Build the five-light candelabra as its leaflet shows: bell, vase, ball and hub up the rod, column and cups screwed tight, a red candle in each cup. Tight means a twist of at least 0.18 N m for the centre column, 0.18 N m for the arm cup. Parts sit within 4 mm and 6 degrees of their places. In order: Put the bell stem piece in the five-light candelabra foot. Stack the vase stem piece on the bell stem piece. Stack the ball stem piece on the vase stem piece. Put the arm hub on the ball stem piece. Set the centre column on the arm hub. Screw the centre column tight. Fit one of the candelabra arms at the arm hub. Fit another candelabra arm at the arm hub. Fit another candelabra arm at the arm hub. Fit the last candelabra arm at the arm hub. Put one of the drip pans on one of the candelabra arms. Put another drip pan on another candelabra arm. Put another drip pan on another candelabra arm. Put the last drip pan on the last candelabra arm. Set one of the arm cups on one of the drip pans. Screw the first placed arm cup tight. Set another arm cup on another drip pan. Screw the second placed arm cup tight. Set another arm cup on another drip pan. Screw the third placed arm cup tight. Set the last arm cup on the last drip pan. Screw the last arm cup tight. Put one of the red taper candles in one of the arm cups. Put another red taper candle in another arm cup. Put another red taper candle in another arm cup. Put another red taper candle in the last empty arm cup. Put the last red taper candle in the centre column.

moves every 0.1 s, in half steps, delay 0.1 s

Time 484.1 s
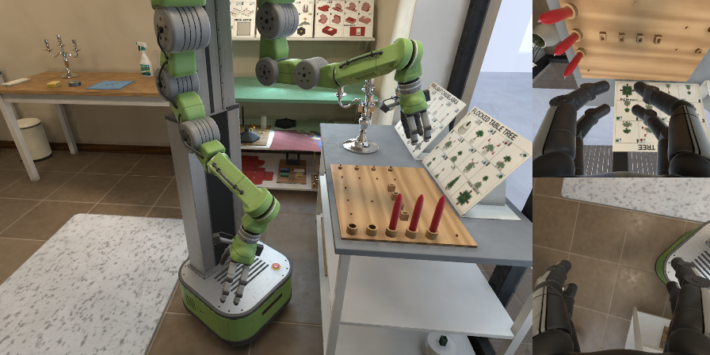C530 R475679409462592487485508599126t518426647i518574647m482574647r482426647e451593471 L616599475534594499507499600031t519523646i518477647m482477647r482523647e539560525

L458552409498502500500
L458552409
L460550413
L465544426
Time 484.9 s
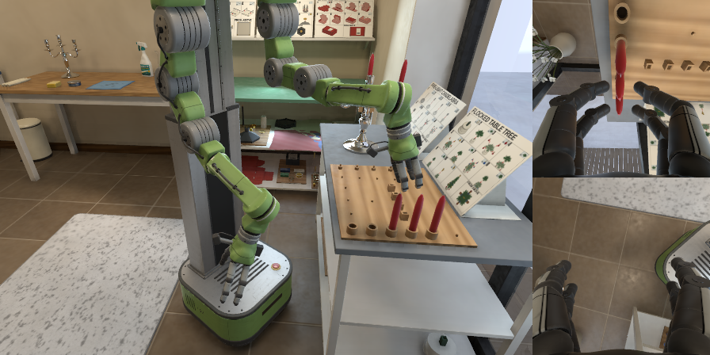C530 R475679409463592487485508599126t518426647i518574647m482574647r482426647e451593471 L602618442534594498508499600031t519523646i518477647m482477647r482523647e538562509

hold
hold
hold
L502498502
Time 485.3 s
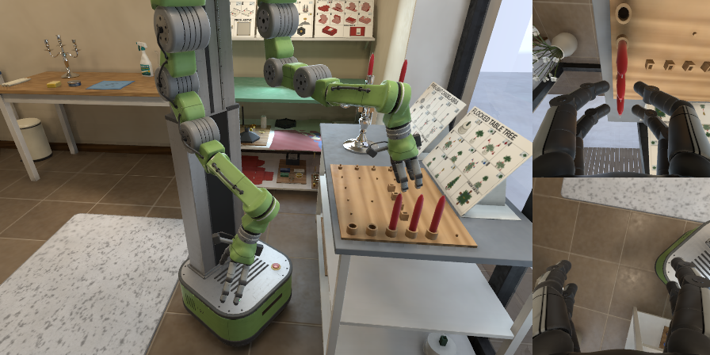C530 R475679409463592487485508599126t518426647i518574647m482574647r482426647e451593471 L602618442534594497509500600031t519523646i518477647m482477647r482523647e538562509

L504498504
hold
hold
hold
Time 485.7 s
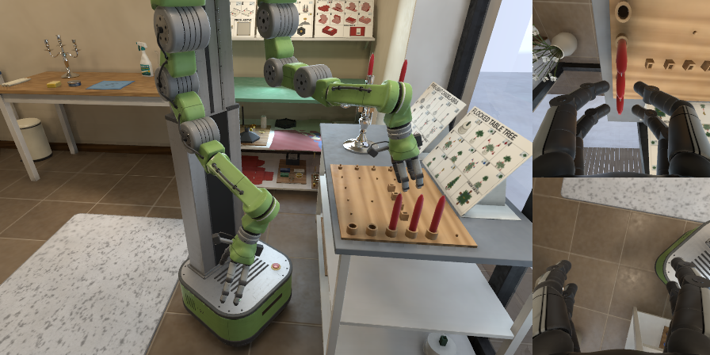C530 R475679409463592487485508599126t518426647i518574647m482574647r482426647e451593471 L602618443534594497509500600031t519523646i518477647m482477647r482523647e538562509

L498514502
L498530502
L498546502
L498554500500500498500
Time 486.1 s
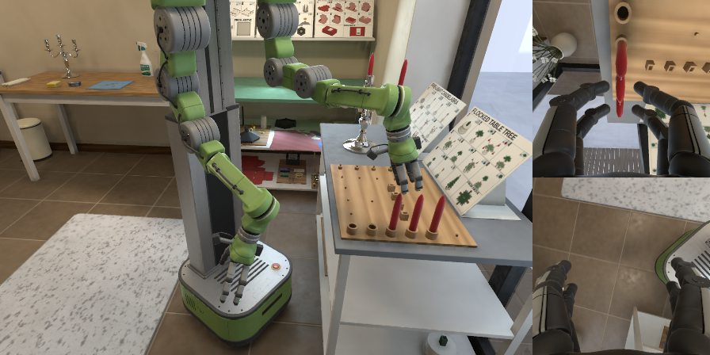C530 R475679409463592487485508599126t518426647i518574647m482574647r482426647e451593471 L602621443534594497509500600031t519523646i518477647m482477647r482523647e538564509

L498562502
L500558502t500498500i500503500m500503500r500497500
L500544504t500492500i500508500m500506500r500495500
L498530502t500490500i500510500r500495500
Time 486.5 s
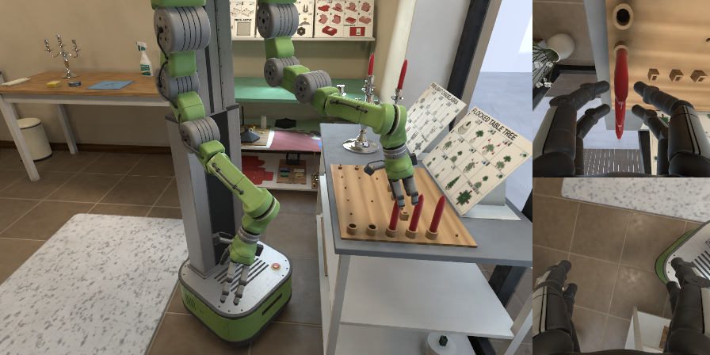C530 R475679409463592487485508599126t518426647i518574647m482574647r482426647e451593471 L602633443535594498509499600030t519523646i518477647m482477647r482523647e538568509

L498514502t500495500i500505500m500506500r500494500
Lt500501500i500501500m500506500r500494500
Lt500499500i500502500m500502500r500497500
L500500502t500494499i500507498m500505498r500496498
